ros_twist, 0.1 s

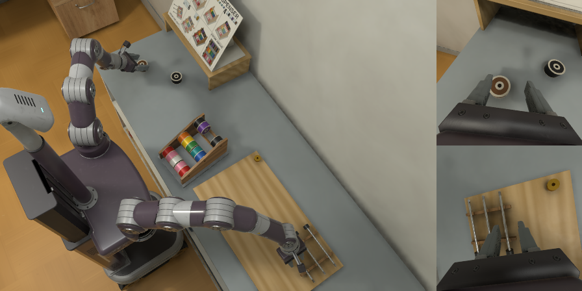R 482 -594 101, 15 -35 -93, -99 0 -16, 38. L 442 547 72, 74 11 -66, 11 -99 -4, 69. Base. Camera 86 -603 1548, 26 35 -90, 83 -55 2

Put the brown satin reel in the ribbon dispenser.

right_twist: {linear: {x: 0.000, y: 0.000, z: 0.000}, angular: {x: 0.00, y: 0.00, z: 0.00}}
right_gripper: {position: 0.038}
left_twist: {linear: {x: 0.003, y: 0.048, z: -0.008}, angular: {x: -0.09, y: -0.26, z: 0.06}}
left_gripper: {position: 0.069}
cmd_vel: {linear: {x: 0.000, y: 0.000}, angular: {z: 0.00}}
